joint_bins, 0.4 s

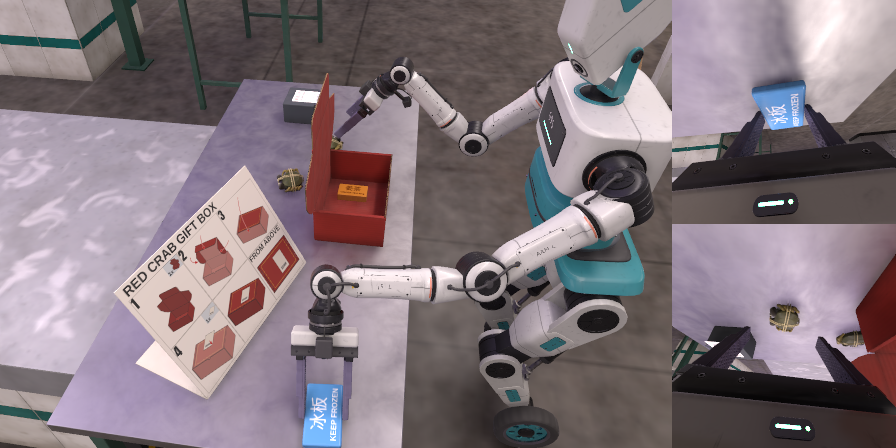R joints 39 6 6 93 0 -92 1, 655 -337 104, 63 -10 -77, 17 99 0, 123. L joints 61 26 -23 36 -6 -91 85, 586 581 19, -6 62 -79, -100 -9 0, 74. Torso joints 321. Base. Camera 498 1056 981, 10 -72 -69, -99 -13 0

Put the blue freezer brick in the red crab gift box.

131 128 127 114 127 142 130 244 128 128 128 128 128 128 128 129 128 128 128 128
